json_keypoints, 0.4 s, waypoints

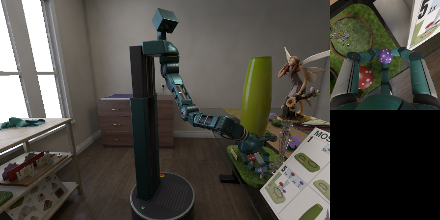R 591 -353 54, 46 -16 -87, -69 -68 -24, 25, tips 0 -24 152, 22 13 152, -12 7 152. Base. Camera 415 -1021 458, -34 91 -24, 94 34 -2
{"arm": {"points": [535.7, -333.1, 158.1, 607.1, -337.3, 59.1, 575.8, -367.9, 48.1], "thumb": [0.0, -23.7, 152.1], "index": [22.0, 12.7, 152.2], "middle": [-11.7, 6.8, 152.0]}, "base": [0.0, 0.0, 0.000]}

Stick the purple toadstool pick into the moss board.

{"arm": {"points": [537.2, -332.8, 154.5, 609.1, -335.3, 55.4, 574.9, -368.4, 43.6], "thumb": [0.0, -29.0, 151.7], "index": [24.4, 14.2, 151.6], "middle": [-15.7, 8.8, 152.0]}}
